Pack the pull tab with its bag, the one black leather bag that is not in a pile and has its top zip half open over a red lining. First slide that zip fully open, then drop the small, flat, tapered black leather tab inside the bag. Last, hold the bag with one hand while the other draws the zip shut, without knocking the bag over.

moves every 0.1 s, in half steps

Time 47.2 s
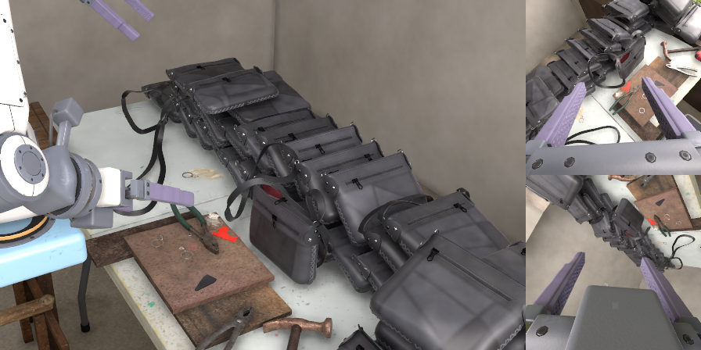C530 R470619432546555570411532533080e419534437 L447607565573568495483511402080e354535519

R500500500500500500497
R505508510494492500500 L508508503497504501500
R513520525484478503495 L520518504494508504500
R524538548467458504500 L539538509491516508500
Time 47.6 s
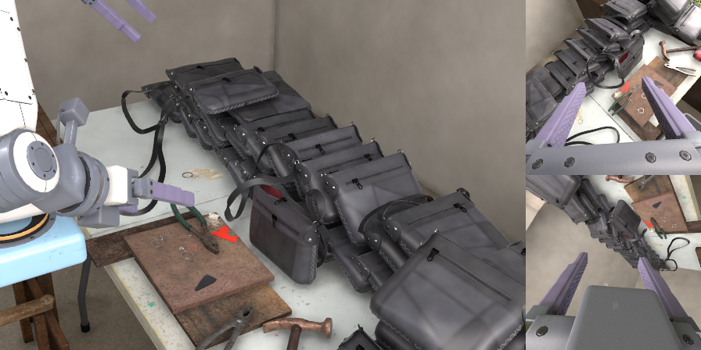C530 R471620434541559570409532526073e419534438 L448609565572569492481509402080e355534521

R534554568451440501494 L558556511487524513500
R543566586439426495500 L570572512485532512500
R547572593434416489494 L576580512484534511500
R551572601434412482500 L576586512485534508500
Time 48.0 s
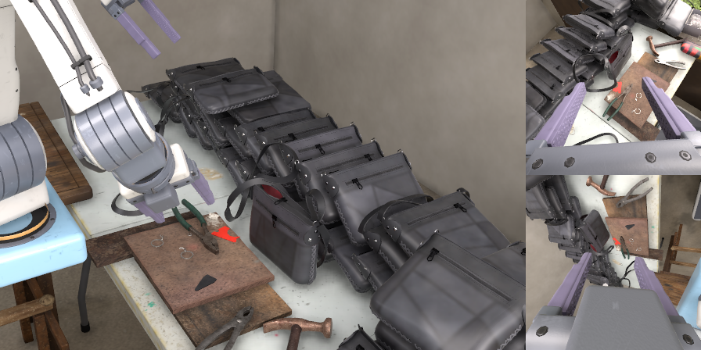C530 R477630446517579559409535479061e422534443 L458619567565572476465500406080e370533536

R554574604436410477494 L574586512484534505500
R560574612440410470500 L572588511484532503500
R563576622444408465494 L572590511487532500500
R565574629451410458500 L571592509488530498500
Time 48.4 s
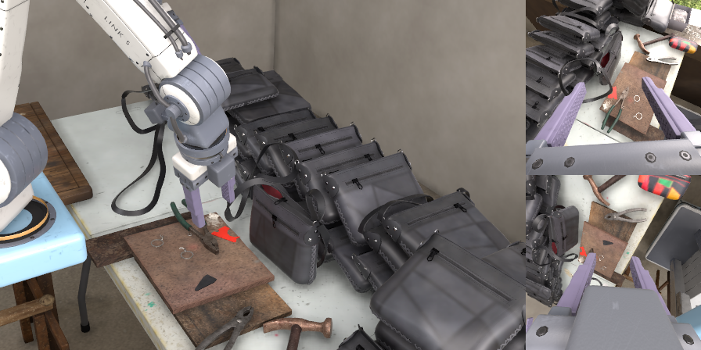C530 R486642463506593536436531430049e427534448 L470633569558571460450492414080e389540554

R567572636456412454494 L569594508489530496500
R566570644466416451500 L566596505489528494500
R564568650473420449494 L564596504490528491500
R561564655479424449500 L563598502493528489500
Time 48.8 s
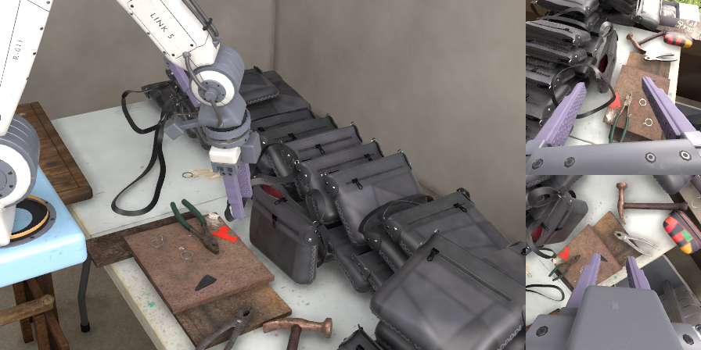C530 R496652482515596523476526407037e437537457 L479645570553567448438489422080e405553567

R557560658481428448494 L561598501494528487500
R552558660484432446500 L557600500494526485500
R545554664486434447494 L556600497495526484500
R537550668488438446500 L554602497496524482500
